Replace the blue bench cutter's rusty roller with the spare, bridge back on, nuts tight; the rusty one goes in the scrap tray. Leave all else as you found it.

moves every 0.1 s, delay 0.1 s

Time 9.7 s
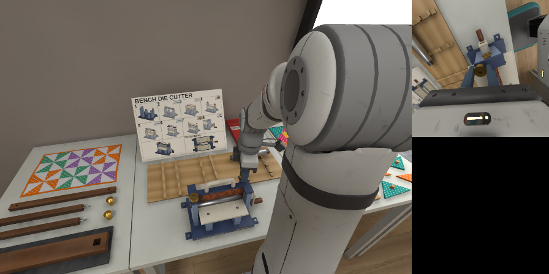C540 R533637359500600499514499401027e531521287

R499500500501440500500
R499500500501441500500
R499500500501449500500
R499500500500463500510
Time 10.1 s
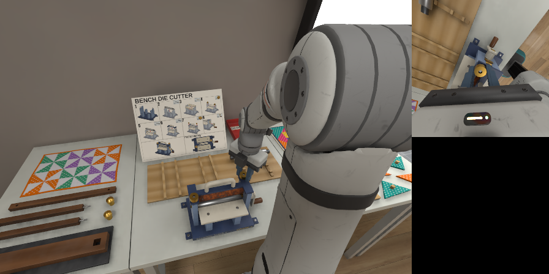C540 R533637359500600499578500437027e531521287

R499500500500492500508
R499500500500522501500
R500500500501545501500
R501500500500557500500
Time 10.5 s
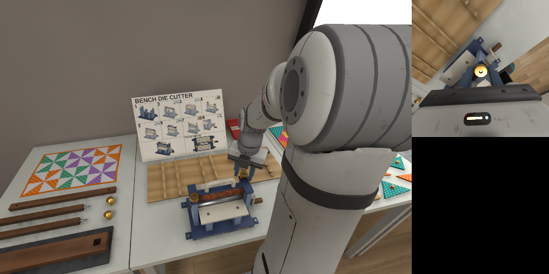C540 R533637359500600499587500451035e531521287

R500499500500561500500
R500499500500562500500
R500500500500563500500
R500500500500563500500
